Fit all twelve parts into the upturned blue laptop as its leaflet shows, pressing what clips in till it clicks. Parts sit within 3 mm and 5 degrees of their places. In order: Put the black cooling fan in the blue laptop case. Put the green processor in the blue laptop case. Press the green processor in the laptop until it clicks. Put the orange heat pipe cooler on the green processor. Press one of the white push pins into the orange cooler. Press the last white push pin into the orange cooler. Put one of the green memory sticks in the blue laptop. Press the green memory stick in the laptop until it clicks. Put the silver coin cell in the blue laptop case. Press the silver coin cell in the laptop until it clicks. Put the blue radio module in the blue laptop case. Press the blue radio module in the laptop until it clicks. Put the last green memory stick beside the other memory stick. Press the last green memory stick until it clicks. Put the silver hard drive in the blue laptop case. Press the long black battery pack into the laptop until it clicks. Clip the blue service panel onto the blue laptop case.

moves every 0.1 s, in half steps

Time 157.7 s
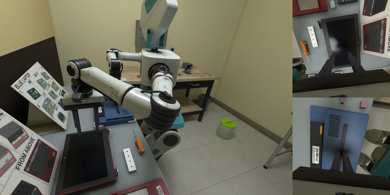C526 R460613450500600501593500537011e439547522 L451597364500600500407500463056e517546334

R500512500
R500508500
R500506500
hold
hold
R500514500
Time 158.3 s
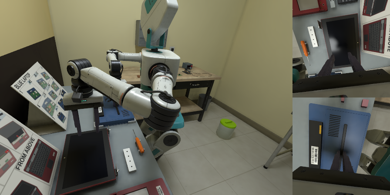C526 R460615450500600501593500537011e439548522 L451597364500600500407500463056e517546334

R500524500
R500530500
R500534498500500500500
hold
R500530498
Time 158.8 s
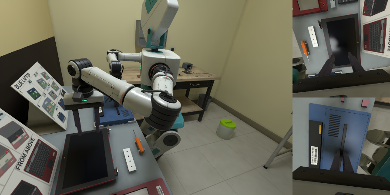C526 R460615450499600501593501537011e439548522 L451597364500600500407500463056e517545334

R500512500
R500496500
R500492498
hold
hold
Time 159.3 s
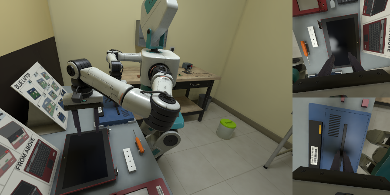C526 R460615450499600501593500537011e439548522 L451597364500600500407500463056e517546334

hold
R500492498500500500510
hold
hold
hold
hold
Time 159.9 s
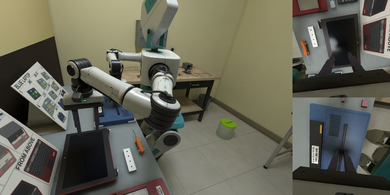C526 R460614450499600500593501537021e439547522 L451597364500600500407500463056e517545334

hold
R500500502
R500490502
R500482502500500500479
R499480506
R496482509500500498500
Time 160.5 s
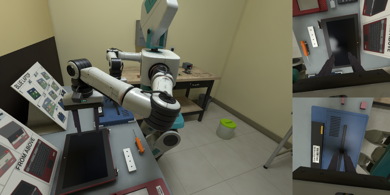C526 R460611451499600501593500537020e439546522 L451597364500600500407500463056e517546334

R497490507
hold
hold
R500500500
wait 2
R500512500498500500500
R500524500
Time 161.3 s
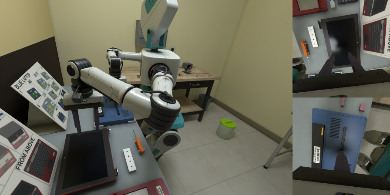C526 R459610452500600500593500537000e439546524 L451597364500600500407500463056e517546334

R500524500
R500520500500502502500
R500518500
R500522500
R500524500500500498500
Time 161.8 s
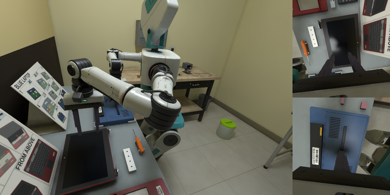C526 R459613452499600499593501536000e439547524 L451597364500600500407500463056e517545334

hold
hold
R500508500 L498500500500500500503
R499492504500500500540
R494482531498500500540
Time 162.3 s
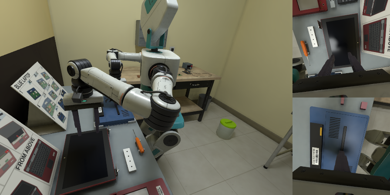C526 R459613452500600500593500536000e439547524 L451597364500600500407500463059e517546334

R486476564498500500540
R479474586500500500540
R479472596502500500540
R479472600500500500535
R478472602
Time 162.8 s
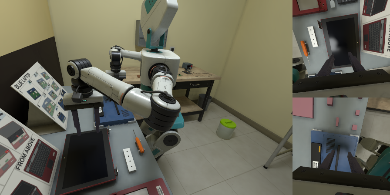C526 R454605475499600498593501536060e441544550 L451597364500600500407500463059e517546334

R478472602502500498500
R479472600
R477472599
R476472601
R478472602
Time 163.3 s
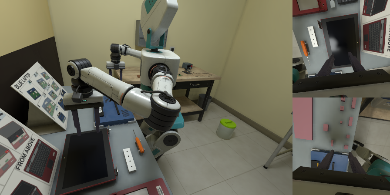C526 R448597504500600499593501536060e454543578 L451597364500600500407500463059e518546334

R479472600
R478474595
R481476588
R485482568
R489488547
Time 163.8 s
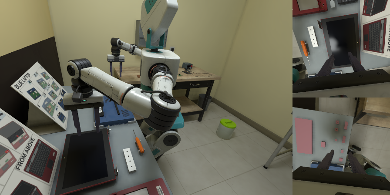C526 R444591528500600499593501537060e472543595 L451597364500600500407500463059e517546334

R493494525
R498498508
hold
hold
hold
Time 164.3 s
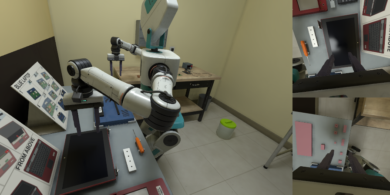C526 R443590531500600499593500536060e474543597 L451597364500600500407500463059e517546334

hold
hold
hold
hold
hold
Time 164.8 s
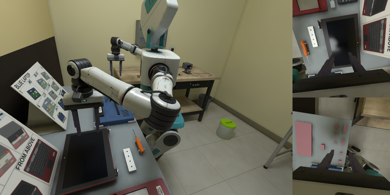C526 R443590531500600500593500536060e474543597 L451597364500600500407500463059e517546334

hold
hold
hold
hold
hold
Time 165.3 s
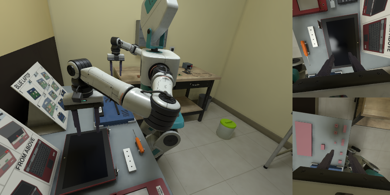C526 R443590531500600499593500536060e474543597 L451597364500600500407500463059e517546334

done
